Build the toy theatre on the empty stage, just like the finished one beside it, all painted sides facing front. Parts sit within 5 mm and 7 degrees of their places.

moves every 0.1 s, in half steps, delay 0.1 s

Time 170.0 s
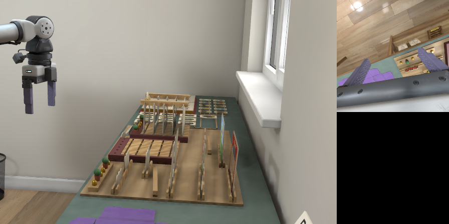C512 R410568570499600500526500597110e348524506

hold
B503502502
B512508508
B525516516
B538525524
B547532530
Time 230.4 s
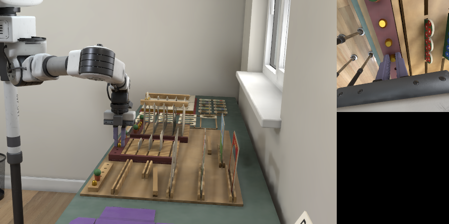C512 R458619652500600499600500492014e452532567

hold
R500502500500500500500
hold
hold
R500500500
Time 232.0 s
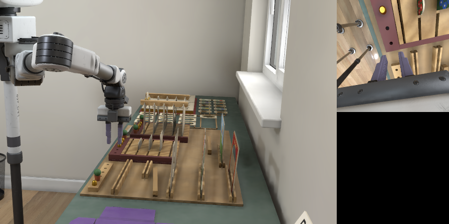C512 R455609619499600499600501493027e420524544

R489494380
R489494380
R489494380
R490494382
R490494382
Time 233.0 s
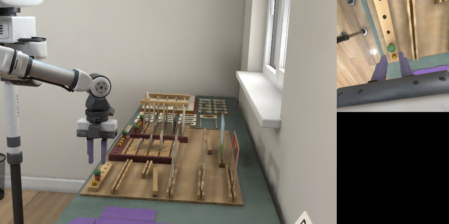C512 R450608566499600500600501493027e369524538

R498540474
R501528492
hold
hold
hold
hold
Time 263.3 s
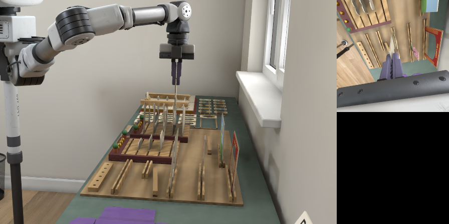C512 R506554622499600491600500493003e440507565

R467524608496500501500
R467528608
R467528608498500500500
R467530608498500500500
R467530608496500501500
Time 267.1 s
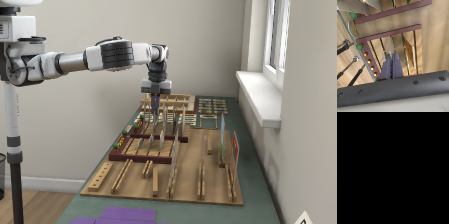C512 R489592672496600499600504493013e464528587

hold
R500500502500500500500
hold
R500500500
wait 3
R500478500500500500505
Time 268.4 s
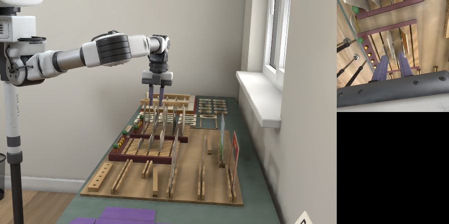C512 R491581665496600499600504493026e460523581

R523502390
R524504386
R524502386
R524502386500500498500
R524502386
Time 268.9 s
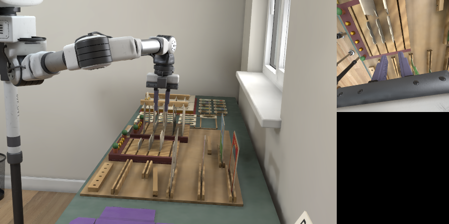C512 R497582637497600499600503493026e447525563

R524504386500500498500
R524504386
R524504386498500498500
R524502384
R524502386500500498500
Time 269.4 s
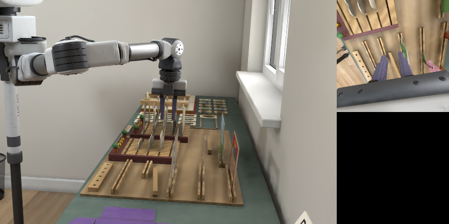C512 R503583608498600499600502493026e434527551

R523502390
R522504398
R517502419
R512502444
R506500473
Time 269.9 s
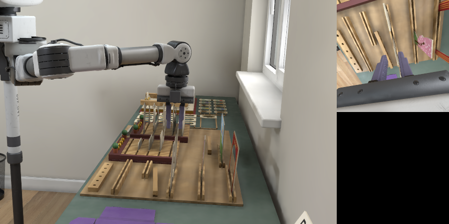C512 R509583585499600500600501493026e427530547

R503500490
hold
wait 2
R496522503
R495542505
R494554503
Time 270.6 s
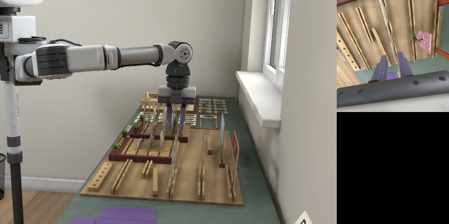C512 R508587584499600499600501493026e427531546

R498546500
R500530500
R500512500498500498500
hold
R500498500500500500500
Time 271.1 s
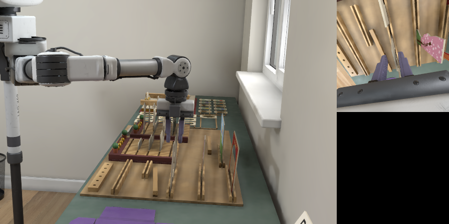C512 R508594585500600499600500493026e427534545

hold
hold
R500500500500500500475
hold
hold
hold
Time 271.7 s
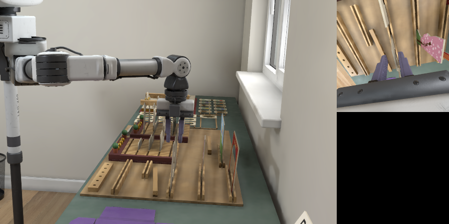C512 R508593584499600499600501493025e427534546

hold
hold
hold
hold
R498478502
R497456505
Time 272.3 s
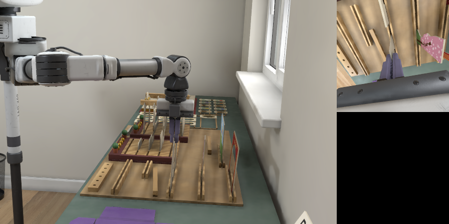C512 R508591585499600499600501493003e427534546

R485440522
R470444545498500500500
R456458575
R449472594496500501500
R450482608496500503500
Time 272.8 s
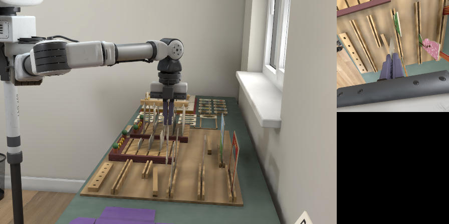C512 R500581598500600497600500493003e426526547

R457482611496500503500
R465482614496500501500e548480538
R470482615494500501500
R472484617494500501500
R472484617494500501500
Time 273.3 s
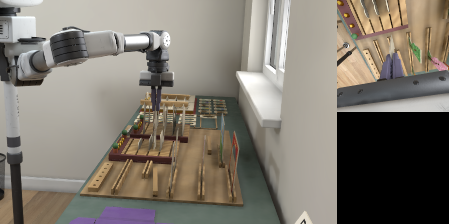C512 R491576626499600492600501493003e438519558

R472488617496500501500
R472492617496500501500
R472496617496500501500
R474498617496500501500
R474500617
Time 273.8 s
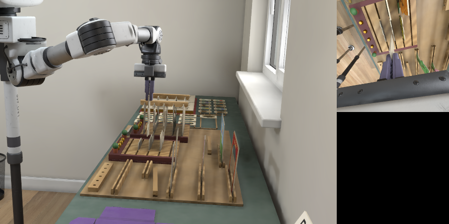C512 R483574658499599487600500492003e454514578

R473504613498500500500
R477522594
R484540571
R491552538
R498548514
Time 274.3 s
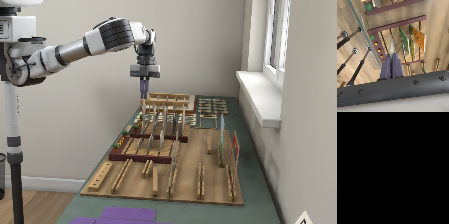C512 R479581676499599486600500492003e463515596

R500532502
hold
hold
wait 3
R500504498
R500508498
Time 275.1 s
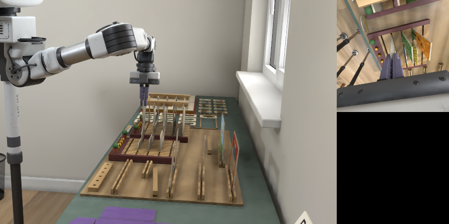C512 R479585677499599486600500492003e464517596

R500514498
R500514500
R501512506
R501506510502500500500
R500510498510500499500
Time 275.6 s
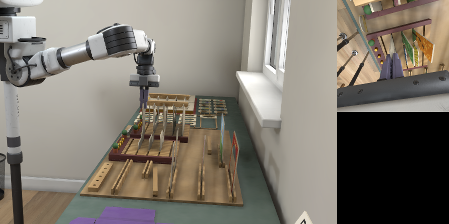C512 R479588677499599486600500492003e465518597

R499516482516500500500
R499522476520500499500
R501520480516500500500
R502514488508500503500
R507506495501500508500
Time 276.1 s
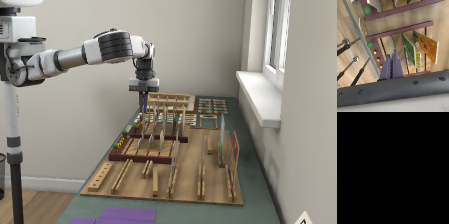C512 R479592673499600499600501492003e462523585

hold
hold
hold
R500502498500500500518
hold
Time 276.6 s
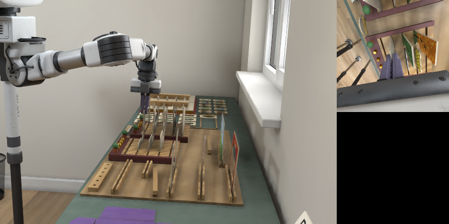C512 R480592673496600499600504493003e462524585

hold
hold
hold
hold
hold
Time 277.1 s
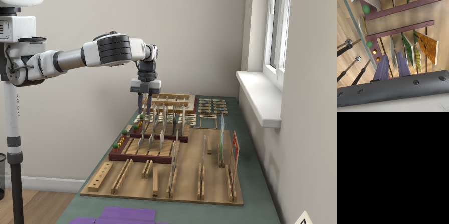C512 R480592673496600499600504493021e462524585

hold
R500480500498500500505
R504460499
R518446499
R536448495
R565466491
R591488485502500498500
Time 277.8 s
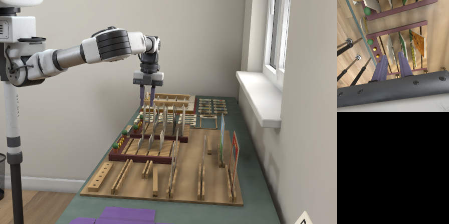C512 R484582672496600498600504492026e461520587

R607502483
R611504482
R613504484500500498500
R613506484499500496500
R613506482
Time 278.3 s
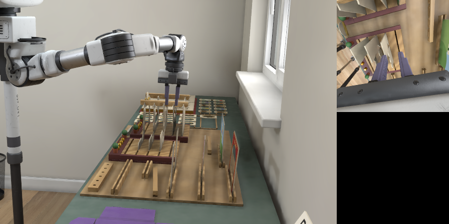C512 R514582668497600499600503493026e466524593

R613506482499500496500
R613504484
R611504484499500496500
R607504483
R599506484
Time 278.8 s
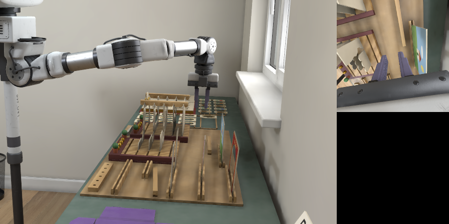C512 R539583664498600499600502493026e471529609

R579504489
R556502494
R530500496
R512500498
hold
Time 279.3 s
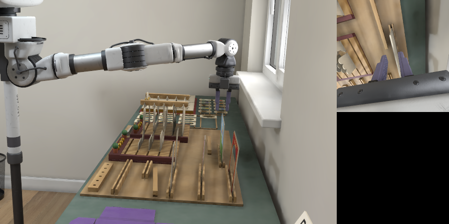C512 R554584662499600499600501492026e473532624

hold
hold
R500520502
R500540502
R500552502
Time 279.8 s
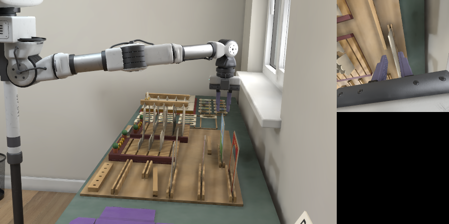C512 R554587662499600499600501493026e473534624

R502546500
R500528500
R500512500
hold
hold
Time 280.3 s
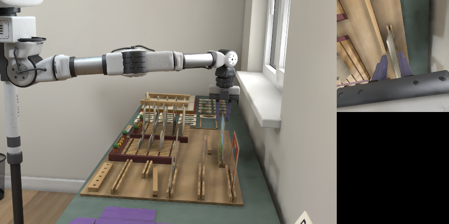C512 R554594662499600499600501492026e473537623

hold
R500500500500500498475
hold
hold
hold
hold
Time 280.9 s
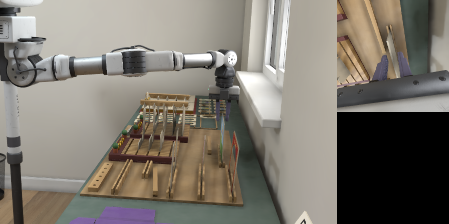C512 R554594662500600499600500493003e473537622

hold
hold
hold
R500478500
R496454501
R478438503
